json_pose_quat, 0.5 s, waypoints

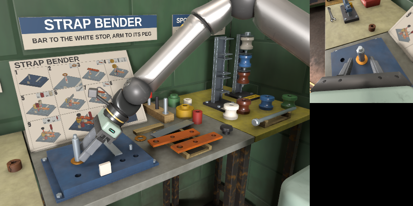R 517 496 56, 18 69 -70, 97 -25 0, 52. Camera -101 646 404, 80 -50 -33, -54 -84 -2
{"arm": {"position": [0.517, 0.496, 0.056], "rotation": [0.237, -0.729, -0.565, -0.306], "gripper": 0.052}}

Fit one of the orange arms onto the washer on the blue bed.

{"arm": {"position": [0.475, 0.316, 0.074], "rotation": [0.268, -0.688, -0.601, -0.307]}}
